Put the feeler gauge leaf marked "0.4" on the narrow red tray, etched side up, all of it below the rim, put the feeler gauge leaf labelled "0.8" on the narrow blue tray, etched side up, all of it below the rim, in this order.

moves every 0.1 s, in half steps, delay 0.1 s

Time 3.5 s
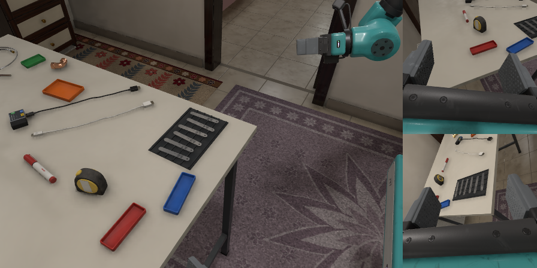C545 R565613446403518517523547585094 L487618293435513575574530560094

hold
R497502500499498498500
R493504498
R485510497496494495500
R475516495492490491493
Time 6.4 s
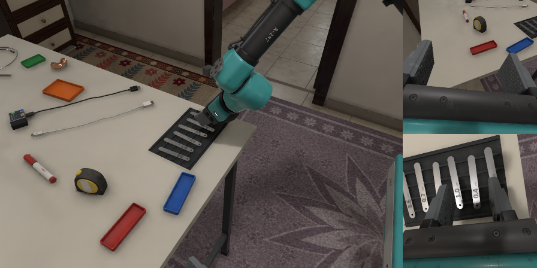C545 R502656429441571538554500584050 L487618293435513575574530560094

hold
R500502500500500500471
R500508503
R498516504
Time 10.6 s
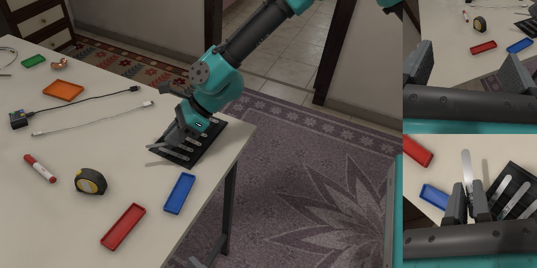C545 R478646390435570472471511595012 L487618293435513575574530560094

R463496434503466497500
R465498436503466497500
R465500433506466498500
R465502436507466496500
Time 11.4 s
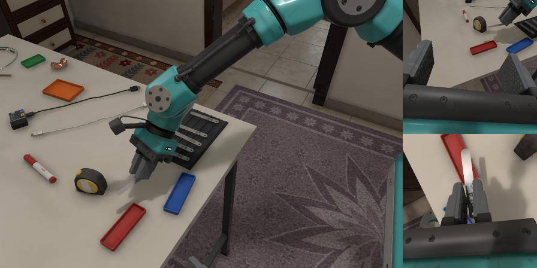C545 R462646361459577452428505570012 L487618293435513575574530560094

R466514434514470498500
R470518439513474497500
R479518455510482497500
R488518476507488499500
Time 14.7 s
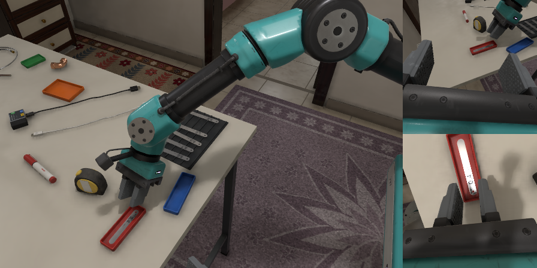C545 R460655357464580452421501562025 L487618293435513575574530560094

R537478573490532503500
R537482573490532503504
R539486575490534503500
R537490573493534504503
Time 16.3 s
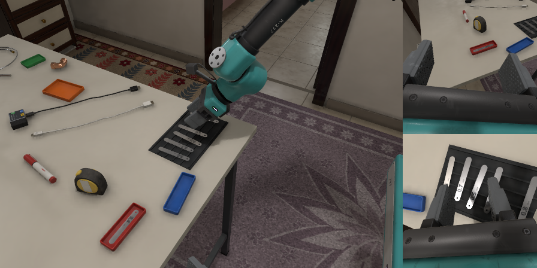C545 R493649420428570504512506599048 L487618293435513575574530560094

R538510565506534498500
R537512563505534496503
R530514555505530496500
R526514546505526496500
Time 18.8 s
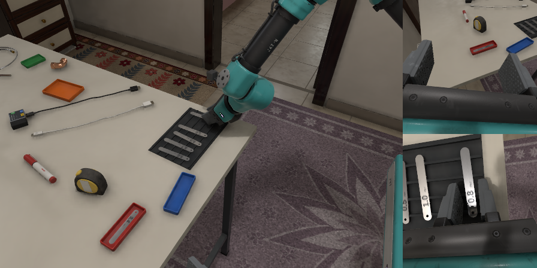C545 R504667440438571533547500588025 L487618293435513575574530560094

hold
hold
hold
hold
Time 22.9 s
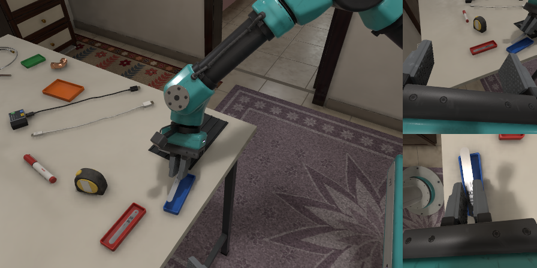C545 R486653370482584450406500534012 L487618293435513575574530560094

R505536512500502500500
R502534506
R503528503
R501522502
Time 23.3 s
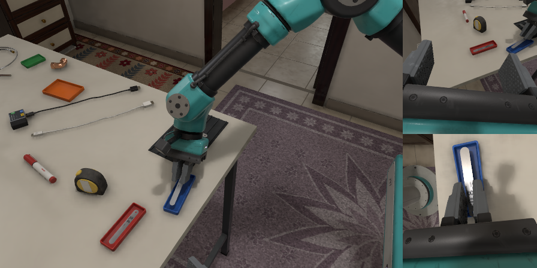C545 R487661372481584450406500535012 L487618293435513575574530560094

R500512500
R500508500
hold
hold
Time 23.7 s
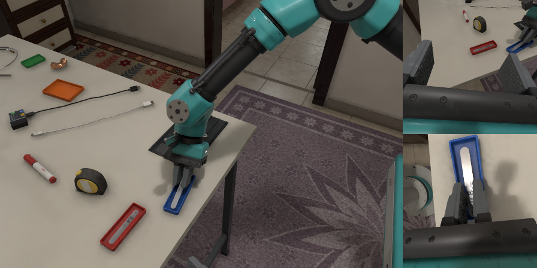C545 R487664372481584450406500535012 L487618293435513575574530560094

hold
R500500500500500500510
hold
hold
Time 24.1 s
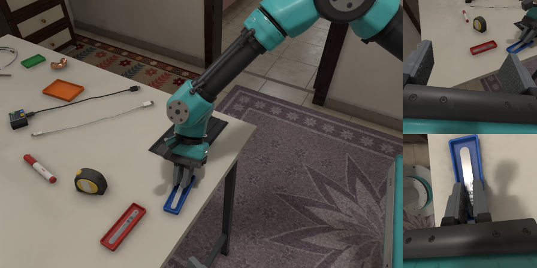C545 R487664372481584450406500535016 L487618293435513575574530560094

hold
hold
hold
R500488500500500500508
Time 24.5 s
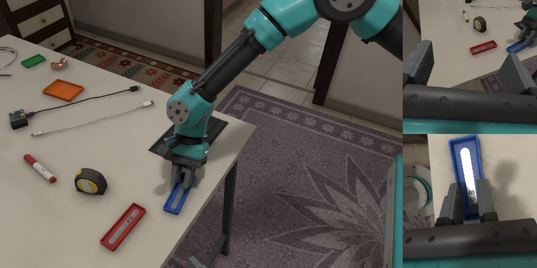C545 R487664372481584450406500535022 L487618293435513575574530560094

R503474500500500503524
R512450498499498506500
R521428501501498507523
R537412501501498507500
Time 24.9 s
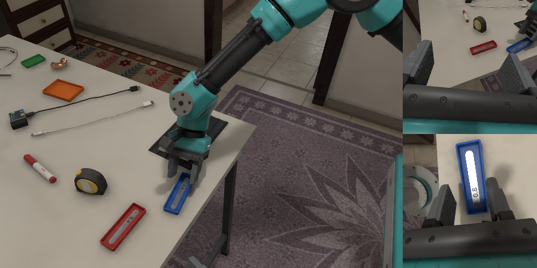C545 R489656372479584450406497534050 L487618293435513575574530560094

R549408503501496504523
R552414501501496504500
R546426499501496504524
R528448500500498503500
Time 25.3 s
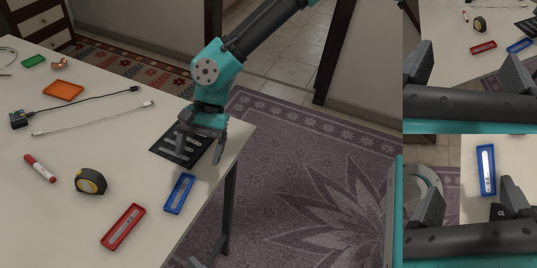C545 R499638372476583450406493532082 L487618293435513575574530560094

R518466500500498503500
R508486501
hold
hold
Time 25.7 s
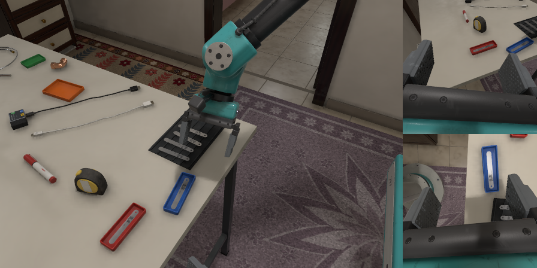C545 R503632373475583450405491531094 L487618293435513575574530560094

hold
hold
hold
hold
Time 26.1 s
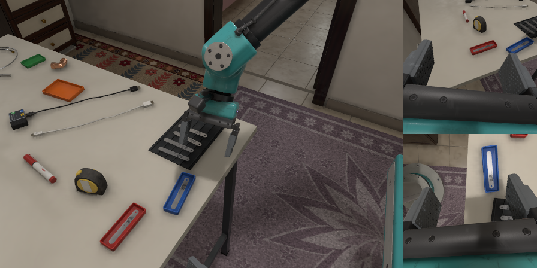C545 R503632373476583450405491531094 L487618293435513575574530560094

hold
hold
hold
hold
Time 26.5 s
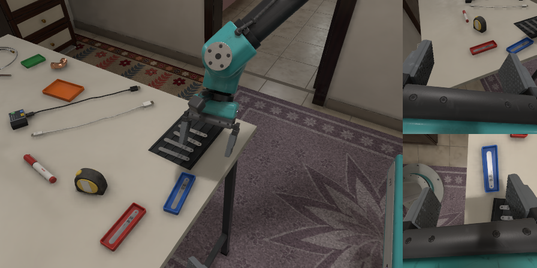C545 R503632373476583450405491531094 L487618293435513575574530560094

done
